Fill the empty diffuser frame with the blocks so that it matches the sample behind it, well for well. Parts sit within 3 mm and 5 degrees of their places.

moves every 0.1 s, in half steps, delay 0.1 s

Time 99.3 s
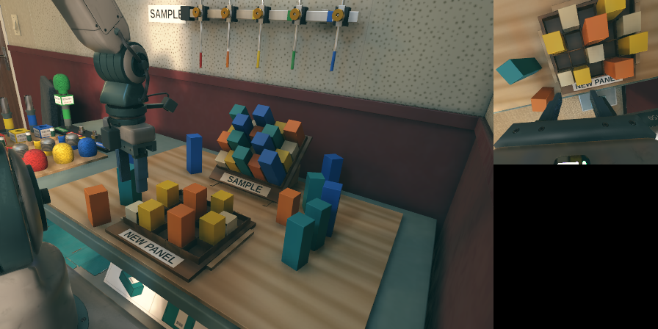C522 R444569388501600500573499432054e427445332

R411514536501514502500
R420518532500512500500
R444520524500508500500
R467522515501506502500
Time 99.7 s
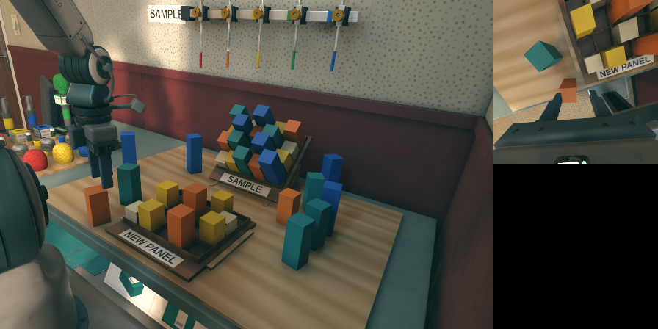C522 R426573395501600500566499425054e416448336

R486514507
R497508502
hold
hold
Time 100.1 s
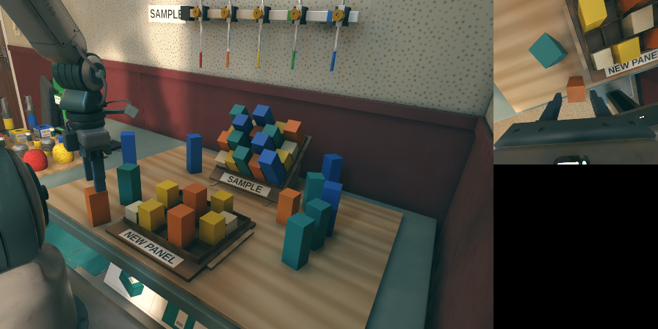C522 R423576397500600500565500424054e413450339

hold
R499512498
R499526498500502500500
R500532500
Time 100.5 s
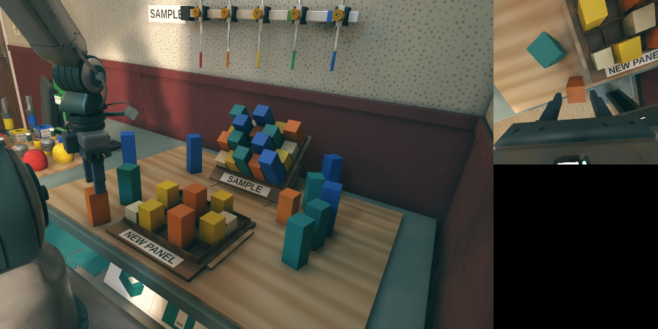C522 R423577397500600500565500424054e412451340

R500528500
R500518500
R500508500
R500502500
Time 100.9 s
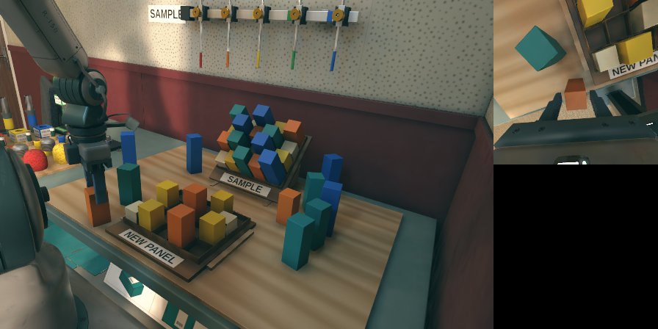C522 R423582397500600500564500423054e411453344

hold
hold
R500500500500500500468
hold
hold
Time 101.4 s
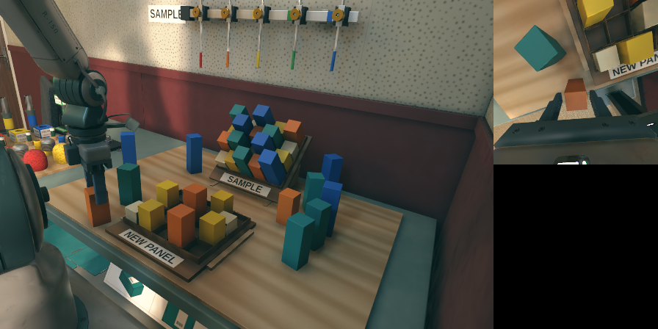C522 R423583397500600500564500423039e411453345

hold
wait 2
R503478501
R508456502500498500500e507484468
R528436505500492500500
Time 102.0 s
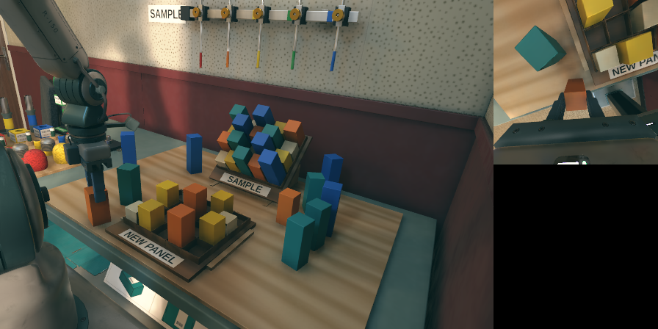C522 R423581397500600500564500423037e411453343

R546428510500486500500
R563428515500482500500
R575434517499480498500
R580446518499478498500
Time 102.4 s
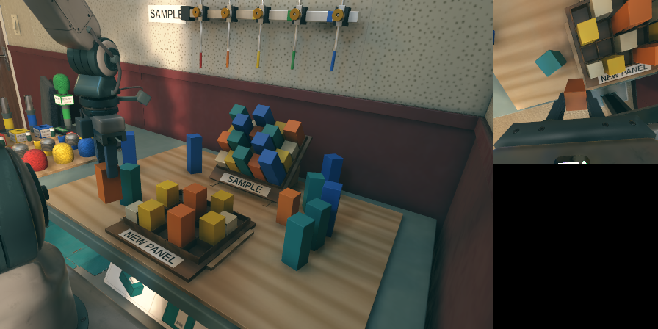C522 R431567399499600501571501429037e419447336

R578460519499478498500
R567478517500482500500
R552496513500486500500
R530514509500492500500
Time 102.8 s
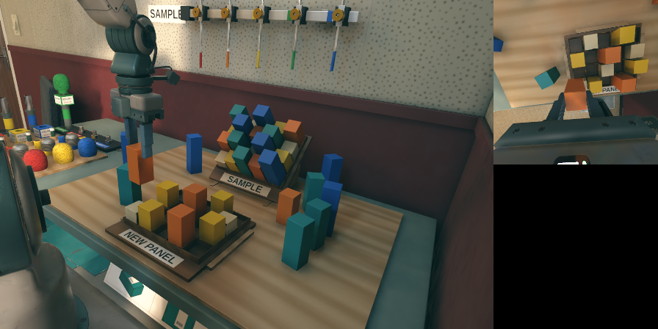C522 R447558403500600500581500441037e426446336

R512526504500496500500
R501522502
R497512499
hold
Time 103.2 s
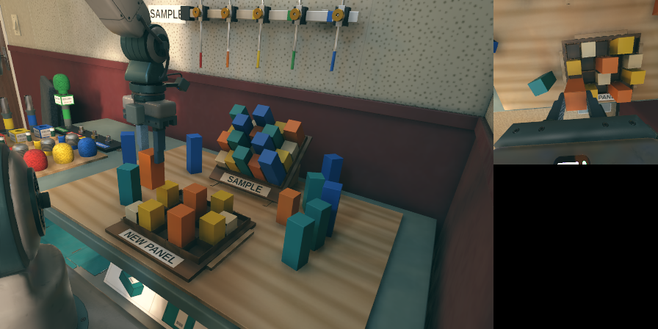C522 R451562404500600500583500444037e426448340

hold
hold
R502522499
R500546500
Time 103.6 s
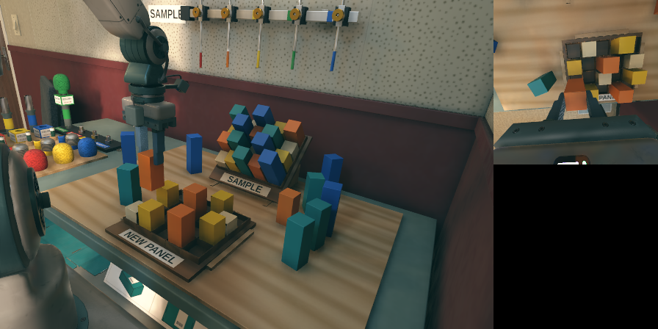C522 R451563404500600500583500444037e426448340

R500560500
R498558501e485524542
R500548500502500499500e488520535
R500534500
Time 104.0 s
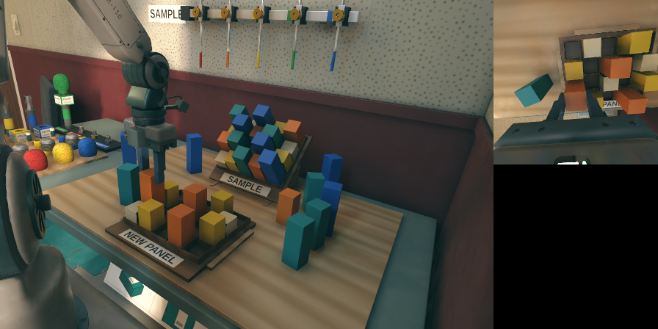C522 R451576404500600500583500444037e423453350

R502526499
R502522499
R500514500
hold
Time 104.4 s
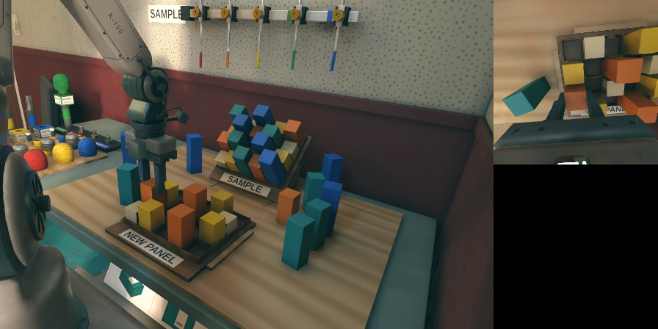C522 R451580404500600500583500444037e423454353

hold
R500502500500500500517
hold
hold
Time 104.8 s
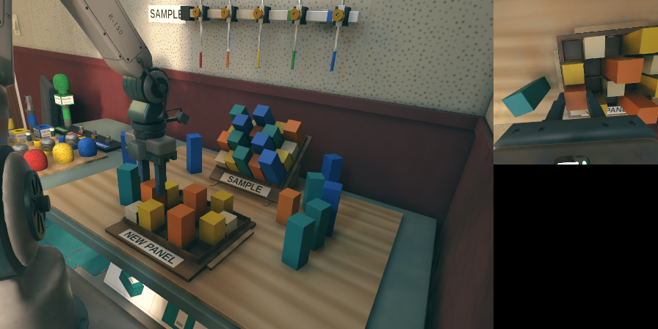C522 R451580404500600501583500444053e423455353

hold
R500486500
R502464499
R519448499
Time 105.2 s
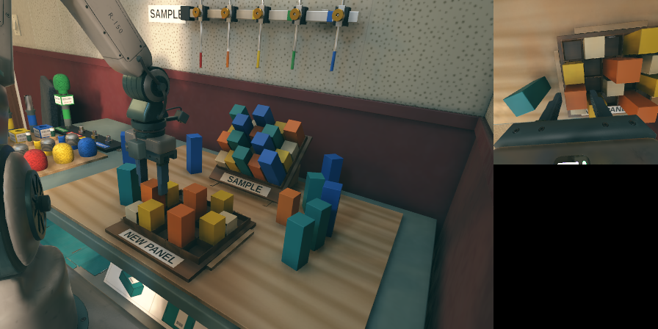C522 R451579404500600500583500444054e423454353

R549444501502502499500
R578452505503502498500
R597466504503502498500
R608482502504504495500
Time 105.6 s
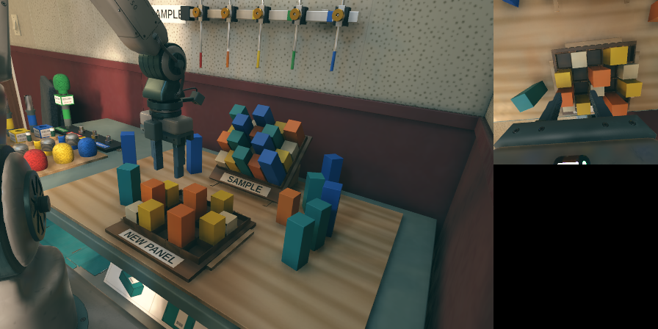C522 R463568404501600502582500443054e427450347

R610492502504504495500e532510526
R610498505505502497500e535514534
R610504505505502497500
R612506504505504497500
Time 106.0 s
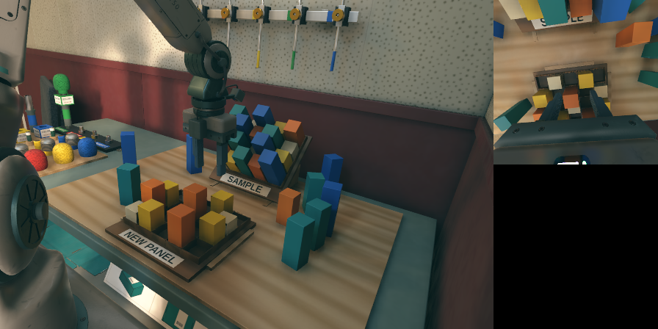C522 R486566405503600505581500441054e435452352

R609508503505504494500
R609512503505502494500
R609514503505502497500
R604516504505502497500
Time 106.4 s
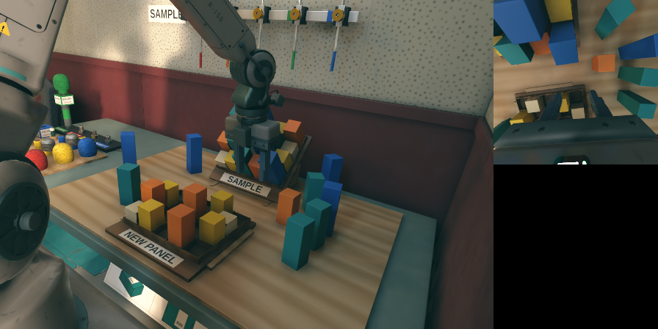C522 R509569406507599509580500440054e446457359

R594518503505502497500
R576520501504502495500
R552522501e531526520
R529518500e516518516
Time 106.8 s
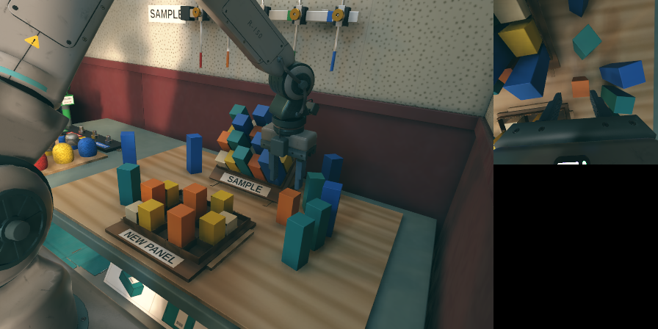C522 R528573407509599511579500438054e459463365

R511510502
R503504501
hold
hold
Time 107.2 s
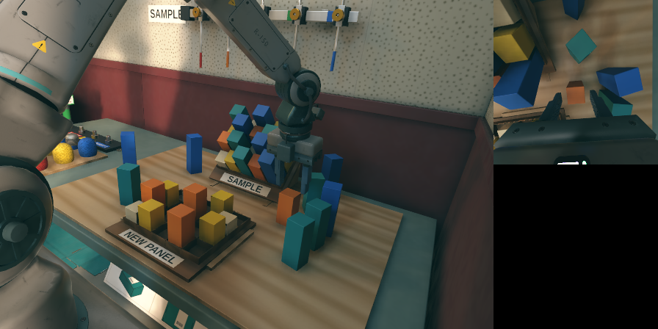C522 R530575407509599511579500438054e461466367

hold
R500514500500502500500
R500528500
R500534500
R500528500
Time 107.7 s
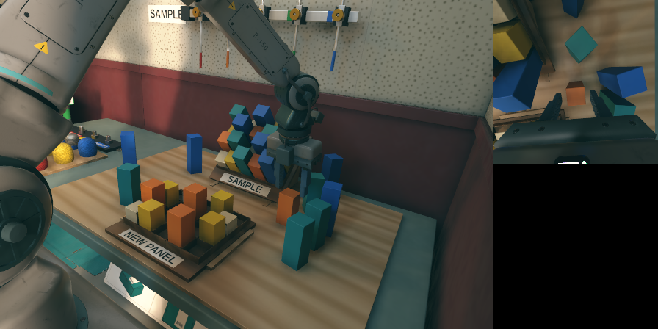C522 R530578407509599511578500438054e462467368

R500518500
R500508500
hold
hold
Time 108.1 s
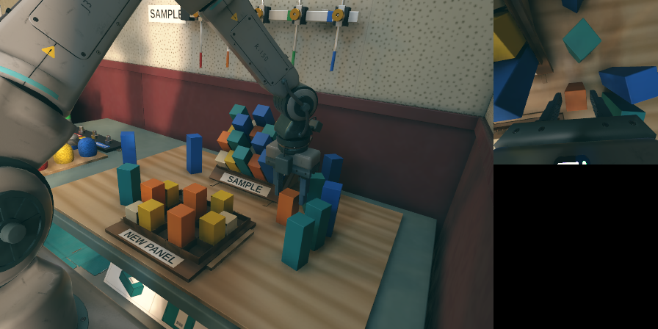C522 R530582407509599511578500438054e463468369

R500500500500500500468
hold
hold
hold
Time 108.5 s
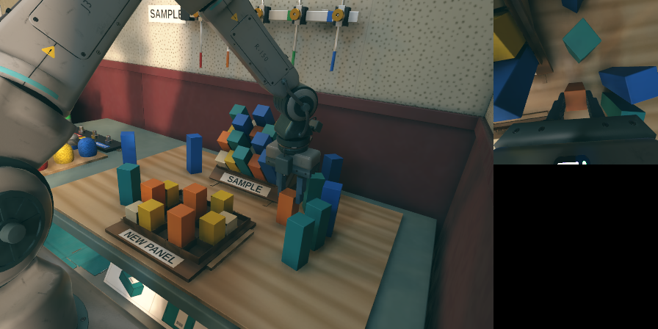C522 R530582407509599511578500438037e463468369

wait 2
R491482497
R478460493
R459440489502498499500
R443434483500496500500
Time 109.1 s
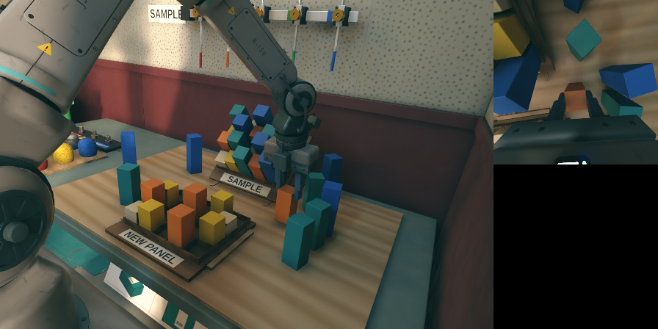C522 R528578406509599512578500438037e461466367

R430432480500494500500
R427436477498494501500
R425444479498494501500
R428454479498494501500
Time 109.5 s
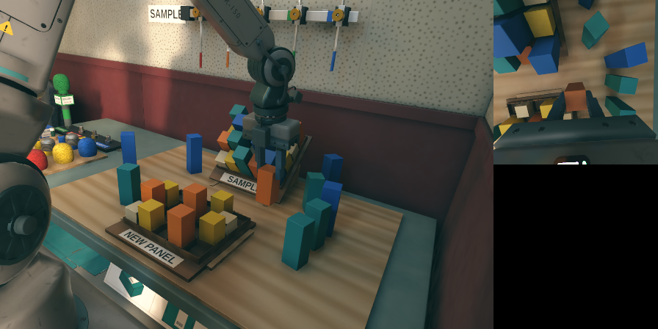C522 R514564403509599512581500441037e450455355

R437470482501496502500
R451488485501496502500e475484464
R473510492
R487524499
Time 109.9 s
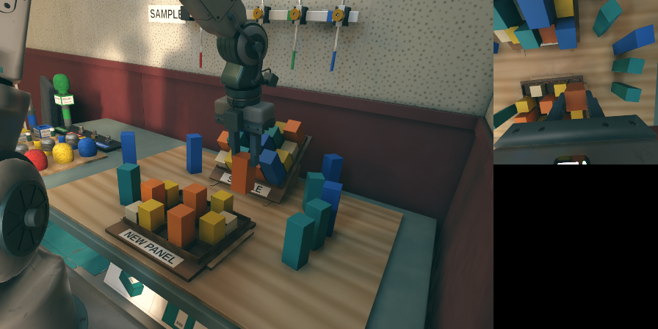C522 R501558399508599513583500444037e442448344

R498522501
R500512500
hold
hold
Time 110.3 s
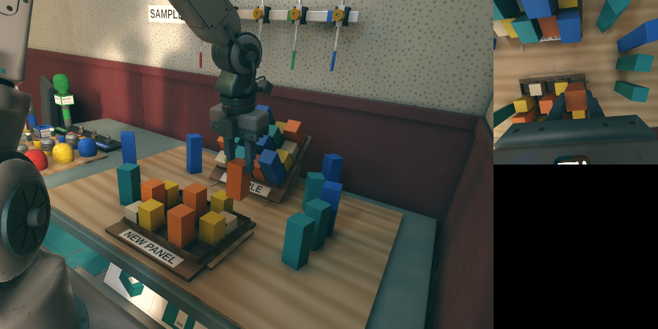C522 R499561398508599513583500444037e442449345

hold
R502522499
R503546501
R503560501
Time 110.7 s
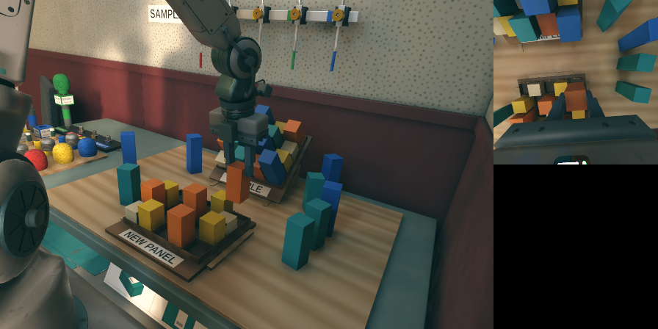C522 R499565398508599513583500444037e442450347

R501558502
R500548500
R500536500
R500526500
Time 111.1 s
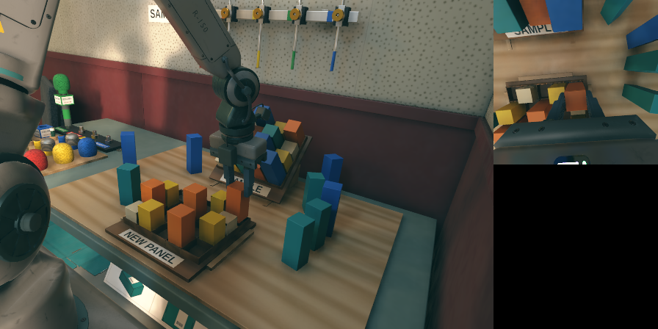C522 R500576399508599513583500444037e446454354

R499522498
R500512500
R502504499
hold
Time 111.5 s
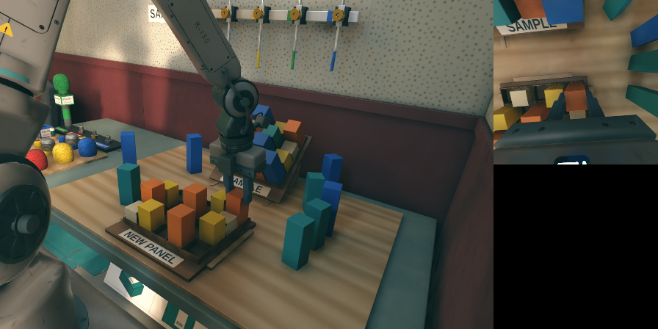C522 R500580398508599513583500444037e448455357

hold
R500500500500500500517
hold
hold
hold
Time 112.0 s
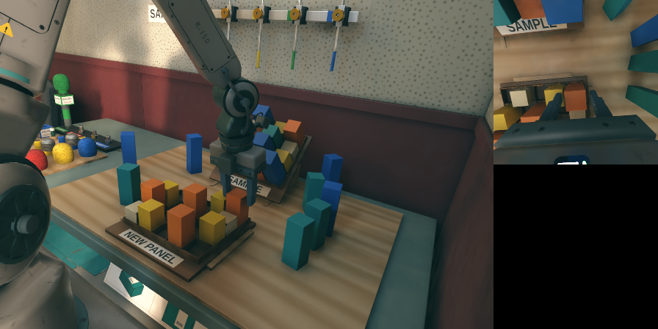C522 R500580398508599513583500444054e448455357

R498488501
R497468499
R479454505498496501500
R450452515497492502500
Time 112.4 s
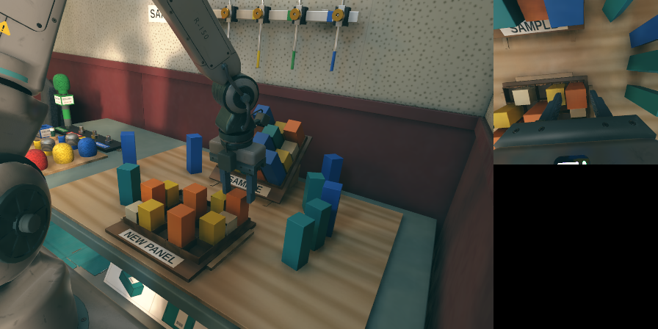C522 R499577398508599513583500444054e447454355

R423460526496490501500
R404470529494488502500e445488480
R395482531493486505500
R392488533493486505500
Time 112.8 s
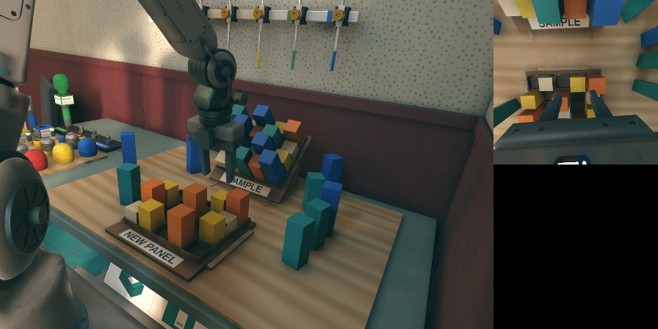C522 R485568403506599510587500450054e437450349

R394492533495486503500
R392496533495486503500
R392500533493486505500
R392502533492486503500e455512509
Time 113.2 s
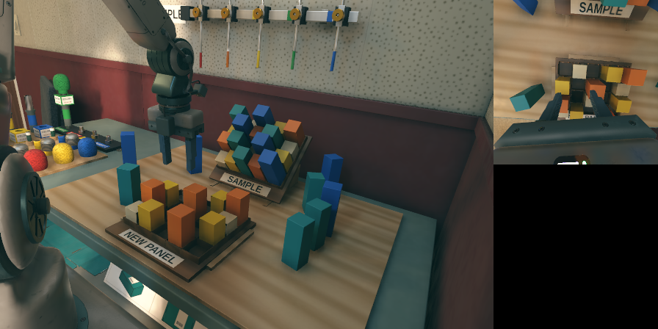C522 R462566410503600506591500459054e429450347

R398504531494488502500e453516513
R404508529495488503500
R424512523495490503500
R448516516497492502500
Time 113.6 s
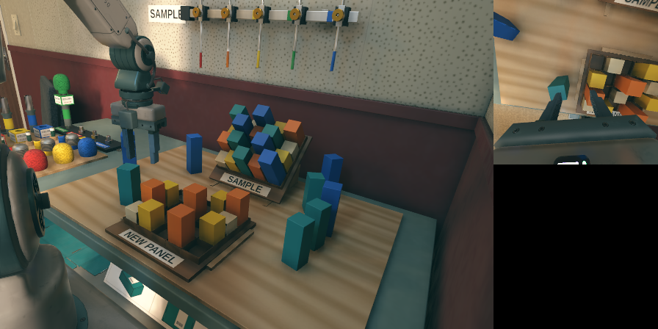C522 R440567416501600502595500468054e420453349

R470516509
R488510503
R498504501
hold
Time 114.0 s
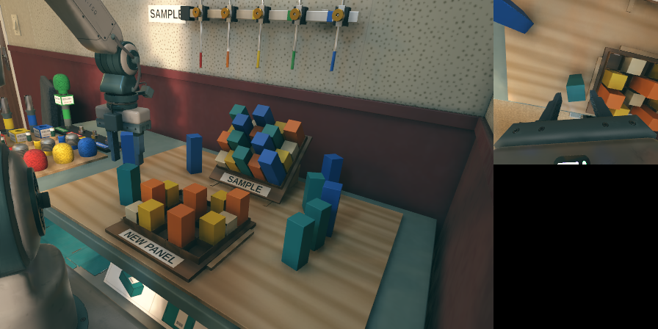C522 R432570418500600500596500471054e416455352

hold
R500514500500498500500
R500528500
R498534501
